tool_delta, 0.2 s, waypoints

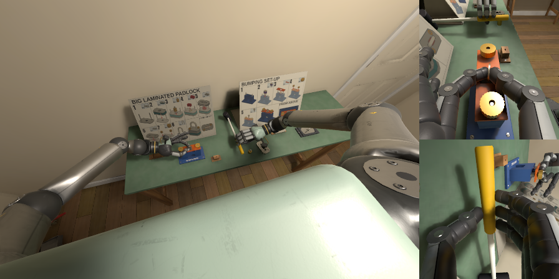R 169 695 408, -86 46 -21, -46 -88 -7, 12, tips 0 -16 145, 23 14 146, 0 14 147, -23 14 146. L -116 648 345, 93 33 17, 17 5 -99, 0, tips 0 7 143, 23 -77 146, 0 -6 145, -23 -78 145. Base. Head -16 58. Camera 1600, 0 85 52, 100 0 0

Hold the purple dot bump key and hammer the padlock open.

R499517479465504511488t500523489i500489496m500487494r500488495 L496501500500500500500t500481489i500500500m500530481r500500500 B500500500 E501500
